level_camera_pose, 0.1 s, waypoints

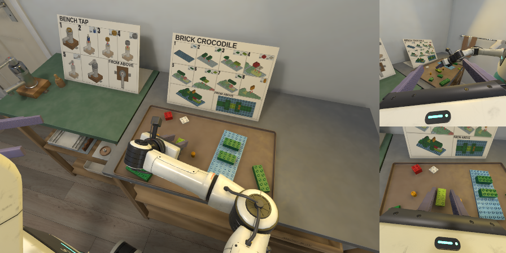R -48 635 413, 34 71 62, 88 0 -48, 45. L -424 427 301, 96 7 26, 27 -29 -92, 128. Base. Camera 692, -1 80 60, 100 1 0
R488659353534571562588500452045 L394607325596507526527471408128 B500500500

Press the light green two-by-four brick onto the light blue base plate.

R487664353534571562588500452045
